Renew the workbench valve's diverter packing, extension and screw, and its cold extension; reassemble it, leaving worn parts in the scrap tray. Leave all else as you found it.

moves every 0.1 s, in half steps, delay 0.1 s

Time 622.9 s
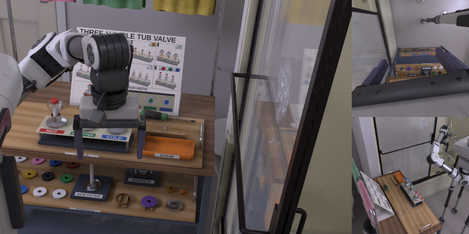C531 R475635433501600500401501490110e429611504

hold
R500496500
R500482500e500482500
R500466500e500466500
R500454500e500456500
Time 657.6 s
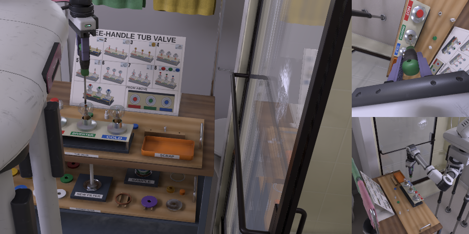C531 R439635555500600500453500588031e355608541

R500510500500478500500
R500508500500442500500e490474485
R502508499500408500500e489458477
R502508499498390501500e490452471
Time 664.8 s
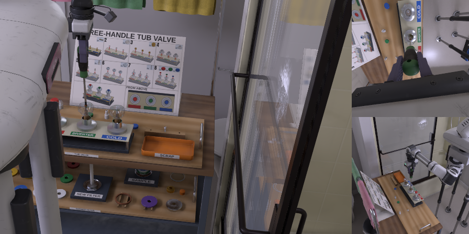C531 R440636555500600500516500401031e353595534

R500508500500384500500e497508504
R500508500500384500500e497510504
R498508501500384500500e497504499
R499508503499384498500e496504500
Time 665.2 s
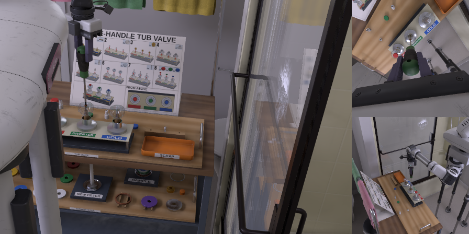C531 R440636555500600501590500457031e353595533

R498508501500384500500e498502501
R500508500500384500500e498502501
R500508500500382500500e497510504
R498508501498382501500e497500499
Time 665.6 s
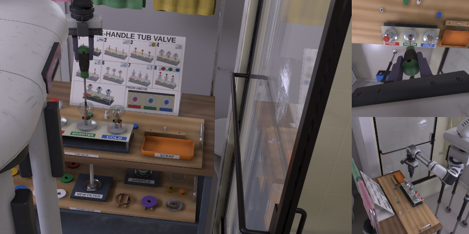C531 R440636555500600501596500529031e353594533

R498508501498392501500e496490491
R500508500500432500500e498490492
R500508500500474500500
hold
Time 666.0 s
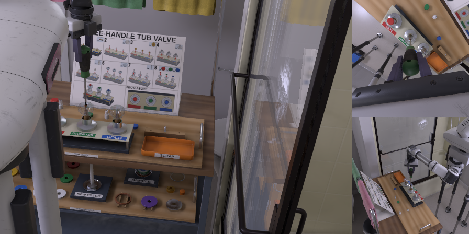C531 R439635555500600500560499580031e353593532

hold
R500496500500502500500
R500486500500514500500
R500486500500554500500
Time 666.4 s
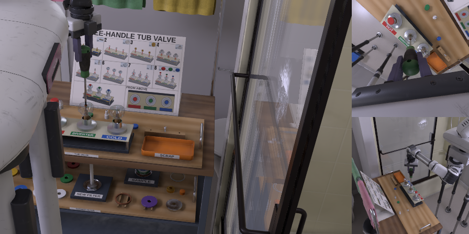C531 R439635556500600500562500579031e353593532

R502494499500594500500
R503498501499612498500
R501500502497616499500e507538523
R500500500500618500500e505524515
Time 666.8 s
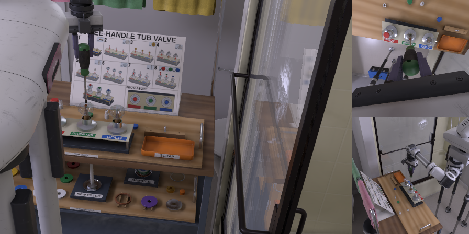C531 R440634556500600500599500511031e354601538

R502500499500618500500e503506505
R502502499500616500500e499496498
R502502499499616498500e500502500
R502500499499616498500e500500500
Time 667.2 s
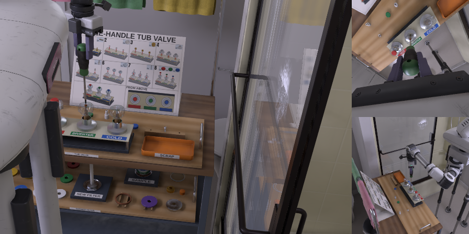C531 R440634555500600500572500431031e355602538

R500500500499616498500e500500500
R499500498500618500500e497500499
R499500498500618500500e500500500
R499500498500616500500e500500500
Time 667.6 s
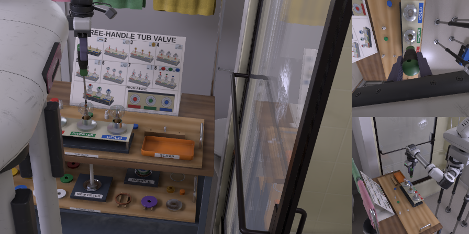C531 R440634555500600500494500400031e355602538

R499500498499616498500e499498498
R499500498499618498500e498504501
R500500500500618500500e501504502
R500502500500618500500e499496498
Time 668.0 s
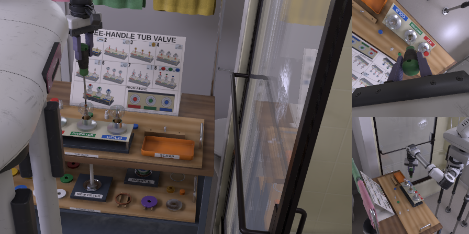C531 R440634555501600500419500441031e355603538

R498502501500616500500e500500500
R497500499500616500500e498504501
R500500500500618500500e498496496
R500500500500618500500e501502502
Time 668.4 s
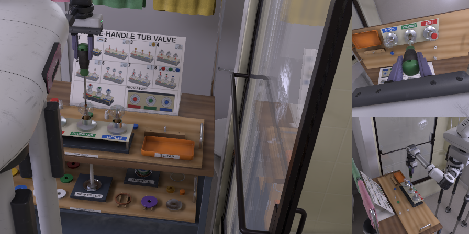C531 R439634555500600500401500513031e354603538

R498500501500608500500e497500499
R498502501500568500500e496496497
R500502500500526500500
R502506499500504500500
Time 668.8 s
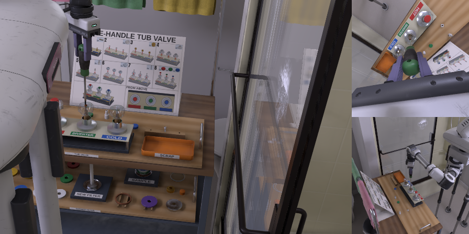C531 R439635555500600500427500569031e354603538

R500510500500494500500
R500508500500482500500
R500506500500468500500
R500508500498434501500
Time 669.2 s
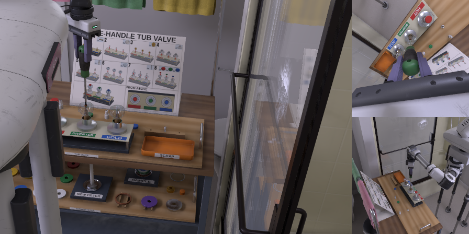C531 R439636555500600501422500563031e354603538

R500508500498402501500e496472482
R502508499500388500500
R502508499500384500500e498480487
R503508501498384501500e499488494
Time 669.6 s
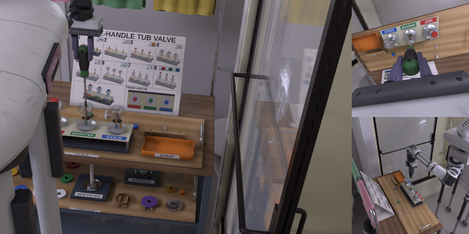C531 R440635555500600501400500498031e353596534

R501508502497384499500e499498498
R501508502499382498500e497508504
R500508500500382500500e497508504
R503508501500384500500e499506503
